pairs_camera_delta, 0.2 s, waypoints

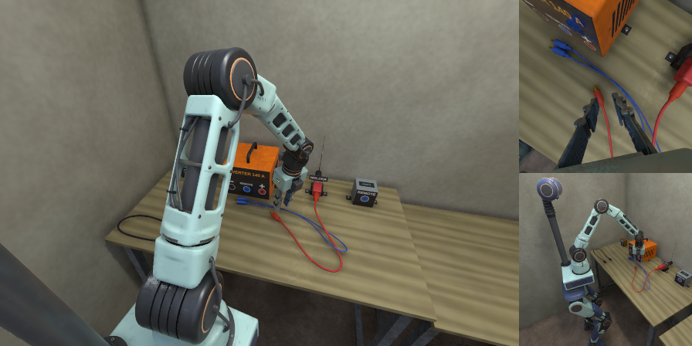R 85 113 880, -9 69 72, 84 -33 43, 32. Base. Camera 700, -1 -80 -60

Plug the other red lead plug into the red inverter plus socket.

position x=-15 y=+10 z=+0 rotation rx=-0.5 ry=-4.2 rz=-2.8 | base forward=+0 left=+0 turn_left=+0.0
